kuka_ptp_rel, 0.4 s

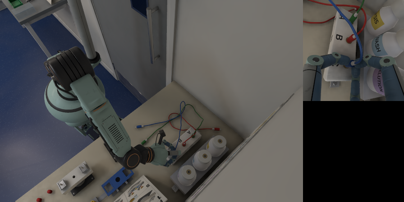R joints 19 36 103 83 48 -55, 581 -17 70, 50 58 -64, 82 -56 13, 7, tips 0 -16 134, 7 6 131, -4 8 131. Torso joints 269. Base. Camera 656 -250 922, -31 40 -86, 84 54 -5

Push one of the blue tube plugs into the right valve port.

PTP_REL {A1 0.08, A2 0.73, A3 -0.34, A4 0.01, A5 0.25, A6 -0.02}
GRIP(3.5)
SET_thumb({thumb_x 0.0, thumb_y 5.6, thumb_z -5.5})
SET_index({index_x -7.0, index_y -4.2, index_z -7.7})
SET_middle({middle_x 7.0, middle_y -4.5, middle_z -7.4})
